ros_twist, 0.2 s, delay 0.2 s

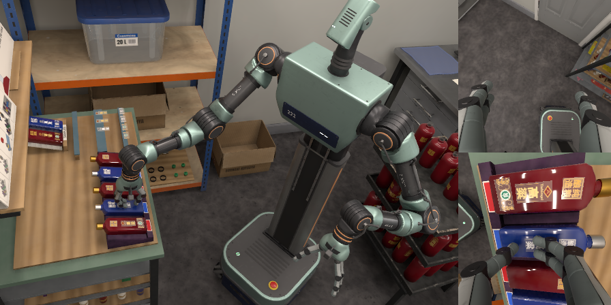R 627 -362 87, 11 -6 -99, 85 -51 12, 23, tips 0 -34 145, 12 5 145, -12 5 145. L 421 311 212, 43 0 -90, 0 -100 0, 126, tips 0 75 145, 12 -74 147, -12 -74 147. Base. Camera 1157 427 1331, -58 -41 -71, -67 73 13

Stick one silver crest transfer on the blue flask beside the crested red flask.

right_twist: {linear: {x: 0.000, y: -0.002, z: 0.040}, angular: {x: -0.13, y: -0.22, z: 0.00}}
right_gripper: {position: 0.024}
right_thumb: {thumb_x: 0.000, thumb_y: 0.000, thumb_z: 0.000}
right_index: {index_x: 0.000, index_y: 0.000, index_z: 0.000}
right_middle: {middle_x: 0.000, middle_y: 0.000, middle_z: 0.000}
left_twist: {linear: {x: 0.000, y: 0.000, z: 0.000}, angular: {x: 0.00, y: 0.00, z: 0.00}}
left_gripper: {position: 0.126}
left_thumb: {thumb_x: 0.000, thumb_y: 0.000, thumb_z: 0.000}
left_index: {index_x: 0.000, index_y: 0.000, index_z: 0.000}
left_middle: {middle_x: 0.000, middle_y: 0.000, middle_z: 0.000}
cmd_vel: {linear: {x: 0.000, y: 0.000}, angular: {z: 0.00}}
